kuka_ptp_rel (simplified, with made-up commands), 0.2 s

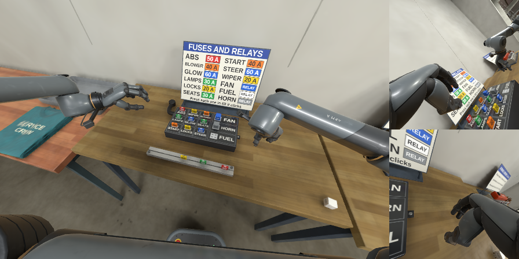R joints 46 69 -48 118 -138 102 -77, 500 -251 101, 1 -2 -100, 59 -80 2, 45, tips 17 16 123, 26 78 124, 6 78 125, -13 41 66. L joints 98 94 -120 95 -145 -53 -120, 553 245 230, 37 -67 -65, -33 56 -76, 25, tips 16 -26 123, 25 -67 125, 6 -68 124, -13 -40 66. Torso joints 691. Base. Camera 127 6 583, 65 5 -76, 8 -100 0

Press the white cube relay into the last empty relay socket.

R: PTP_REL {A1 -4.04, A2 6.01, A3 1.87, A4 4.28, A5 2.58, A6 1.81, A7 7.33}
R: GRIP(44.7)
